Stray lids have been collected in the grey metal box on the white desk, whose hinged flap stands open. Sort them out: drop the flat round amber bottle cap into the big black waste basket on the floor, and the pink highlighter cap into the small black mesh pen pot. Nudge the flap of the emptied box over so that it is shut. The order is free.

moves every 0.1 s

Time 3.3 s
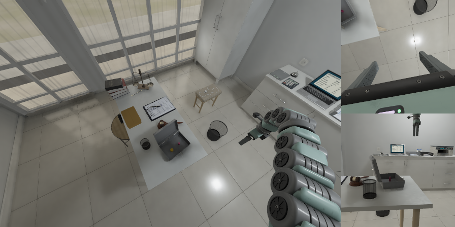C557 R623691318500600500588500547110e597597274

hold
R501501500
R500506500e501506499
R500513500e499513499
R500520500e500520500
R500524500e500524500
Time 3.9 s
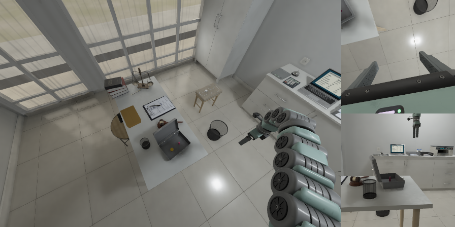C557 R624691318500600500588500547110e597597274

R500529500e500527501
R500528500e500526501
R500523500e500523500
R500522500e499521499
R500522500e500522500
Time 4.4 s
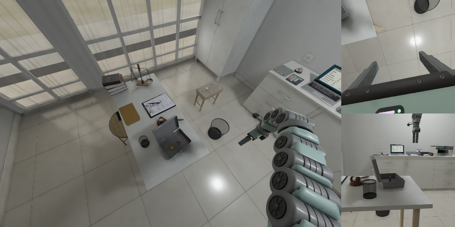C557 R624693318500600500588500547110e597598274

R499523500e500523500
R500520500e500520500
R500520500e500519500
R500521500e499520499
R499522500e500522500
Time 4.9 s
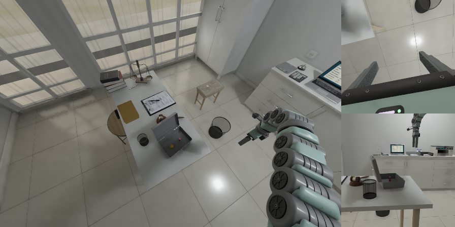C557 R624693318500600500588500547110e597597274

R500518500e500519500
R500515500e500517499
R500510500e501513498
R500504500
Re501502499
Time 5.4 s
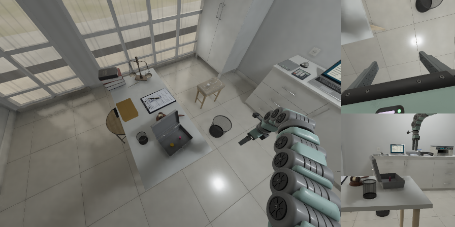C557 R623692318500600500588500547110e597597274

hold
hold
hold
hold
R500501500
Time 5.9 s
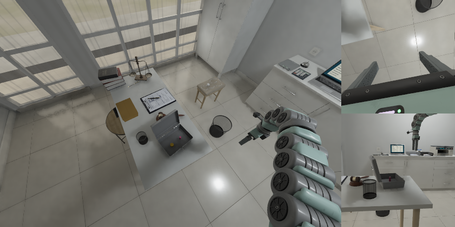C557 R624691318500600500588500547110e597596274

Re497510498
Re495516496
Re496516497
R499501500500500501460e496513499
R491503507499500503460e495511509
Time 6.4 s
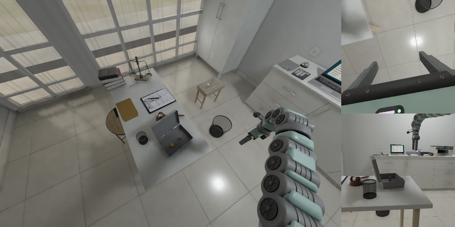C557 R623691318499600500588501547110e595603273

R479508511497500507460
R466509518498500511500
R456510520498499514460
R446511517500499516460e495505517
R444508515503500517465
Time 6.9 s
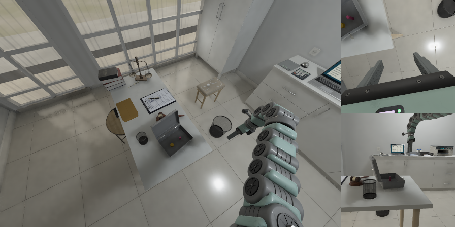C557 R601696327476597498585522548077e592608283

R447506507506501517500
R448504505509502517500
R452506500510503516500
R455508498510503515500
R456510498510503512500
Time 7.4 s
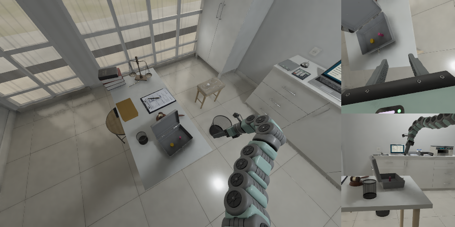C557 R576699328451586513578537550056e584628274

R457513498509502509500
R456516500508502507500
R457518502507502503500
R456519505506502500500
R455522508505502496500e433513507
